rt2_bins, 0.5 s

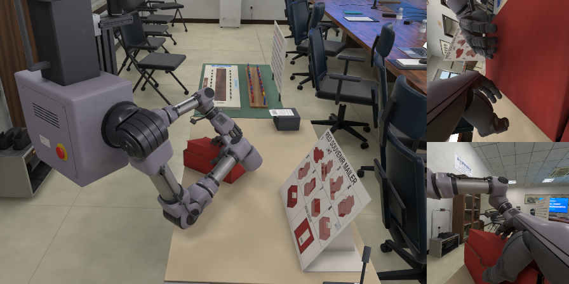R 536 -32 883, -9 74 -67, 70 52 49, 74, tips 15 2 125, 25 92 126, 5 92 125, -15 93 122, -37 90 108. L 699 15 848, 48 -13 -87, 25 97 0, 40, tips 15 -19 124, 23 -75 126, 5 -74 125, -13 -75 122, -34 -75 110. Base. Camera -505 -918 1664, 67 57 -47, 65 -76 1

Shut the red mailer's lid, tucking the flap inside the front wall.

0 114 120 123 131 110 127 30 128 127 128 128 128 128 128 128 128 128 128 128 128 128 128 128 130 130 128 128 128 145 128 128 128 128 128 128 128 128 128 128 128 128 128 128 128 128 128 128
